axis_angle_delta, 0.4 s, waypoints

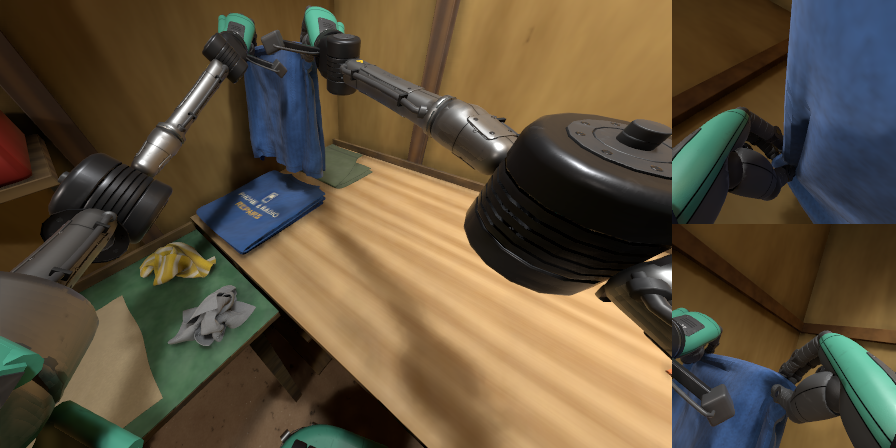R 722 275 1232, 65 60 -46, 53 6 84, 1, tips 18 44 122, 19 61 127, 5 58 126, -13 51 122, -27 53 109. L 807 476 1228, 73 51 -46, -54 2 -84, 2, tips 14 -42 123, 25 -57 126, 3 -60 127, -12 -49 122, -28 -51 109. Base. Head 17 34. Camera 149 26 1282, 70 24 -67, 29 -96 -4

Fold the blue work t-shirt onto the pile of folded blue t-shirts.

right position: 0.0 -0.2 0.1; rotation: 0.96 -0.19 -0.19 0.3; gripper: 0.0; thumb: 0.2 2.7 -1.5; index: 0.0 -2.4 -1.0; middle: 0.0 -1.0 -0.5; ring: 0.0 0.0 -0.1; little: 0.0 0.0 0.0
left position: 0.0 0.1 0.0; rotation: 0.52 -0.33 0.79 0.1; gripper: 0.0; thumb: 0.5 -3.0 -1.6; index: -0.5 2.1 -0.9; middle: 0.1 1.5 -0.7; ring: 0.0 0.0 0.0; little: 0.0 -0.1 0.0
base: 0.0 0.0 0.0
